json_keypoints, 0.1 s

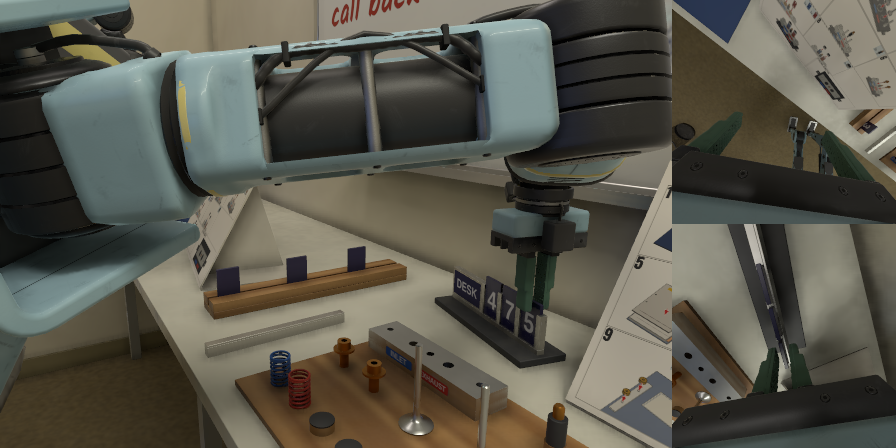R 555 -456 79, -1 0 -100, 77 -63 -1, 16. L 490 323 294, 0 0 -100, 0 -100 0, 110. Base. Camera -89 -581 322, 80 55 -23, 56 -83 0
{"right": {"points": [556.8, -455.7, 198.6, 541.6, -444.8, 78.8, 569.3, -467.4, 78.5]}, "left": {"points": [490.4, 323.1, 413.5, 490.6, 258.1, 293.5, 490.4, 388.1, 293.5]}, "base": [0.0, 0.0, 0.000]}

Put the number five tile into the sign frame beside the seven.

{}
